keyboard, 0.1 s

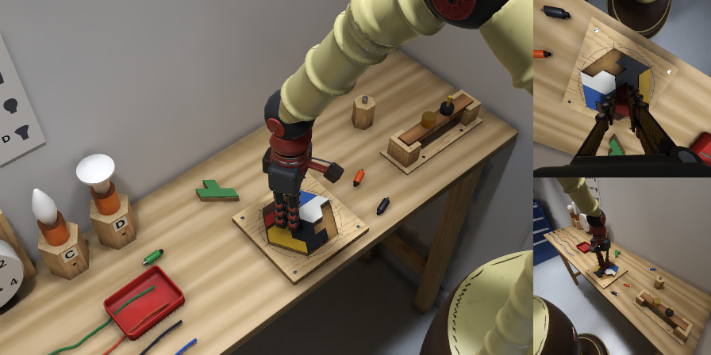R 22 1016 731, 1 100 0, -36 0 -93, 21. Camera 1060, -2 78 63, 100 2 0

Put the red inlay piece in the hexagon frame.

> z17
